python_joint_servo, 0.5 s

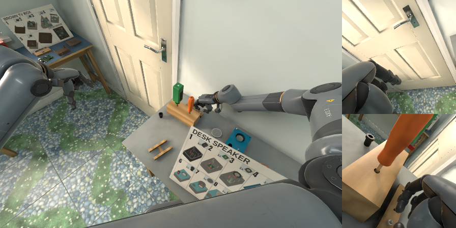R joints 53 62 -100 67 -14 16 93, 596 -294 46, 0 0 -100, 77 63 0, 6, tips 17 30 107, 25 62 109, 6 44 75, -13 40 66. L joints 21 57 -15 124 53 -80 25, 557 237 334, -1 0 -100, -94 34 1, 68, tips 17 12 122, 29 -101 125, 6 -44 75, -13 -40 66. Torso joints 768. Base. Head -11 54. Camera 122 -14 733, 57 -12 -81, -20 -98 0
right.servo_j([0.929, 1.076, -1.750, 1.177, -0.249, 0.279, 1.630])
right.gripper.move(0.006)
right.move_thumb(0.017, 0.030, 0.107)
right.move_index(0.025, 0.062, 0.109)
right.move_middle(0.006, 0.044, 0.075)
right.move_ring(-0.013, 0.040, 0.066)
left.servo_j([0.372, 0.988, -0.261, 2.164, 0.924, -1.391, 0.430])
left.gripper.move(0.068)
left.move_thumb(0.017, 0.012, 0.122)
left.move_index(0.029, -0.101, 0.125)
left.move_middle(0.006, -0.044, 0.075)
left.move_ring(-0.013, -0.040, 0.066)
torso.move(0.768)
base.move(0.000, 0.000, 0.000)
head.move(-0.200, 0.948)

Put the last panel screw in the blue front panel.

right.servo_j([0.927, 1.065, -1.747, 1.168, -0.247, 0.274, 1.626])
right.move_middle(0.006, 0.044, 0.074)
left.servo_j([0.372, 0.988, -0.261, 2.163, 0.925, -1.391, 0.430])
left.move_index(0.029, -0.105, 0.124)
left.move_ring(-0.013, -0.041, 0.066)
head.move(-0.198, 0.947)
